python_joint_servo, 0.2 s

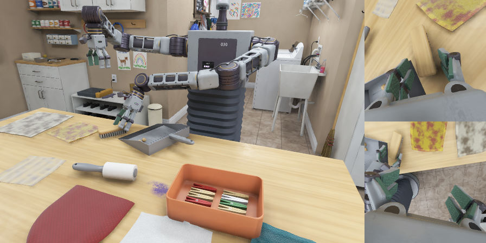R joints 101 83 -80 103 -84 110 -133, 478 -496 285, -1 0 -100, -43 -91 0, 112. L joints 74 -18 -95 64 -141 68 54, 568 -330 38, 59 -23 -77, -56 -80 -20, 68. Torso joints 387. Camera 1381 293 464, -86 -33 -38, -37 93 1
right.servo_j([1.755, 1.442, -1.391, 1.803, -1.461, 1.923, -2.321])
right.gripper.move(0.112)
left.servo_j([1.295, -0.315, -1.652, 1.120, -2.466, 1.186, 0.944])
left.gripper.move(0.068)
torso.move(0.387)

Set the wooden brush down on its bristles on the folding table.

left.servo_j([1.309, -0.294, -1.643, 1.176, -2.464, 1.218, 0.961])
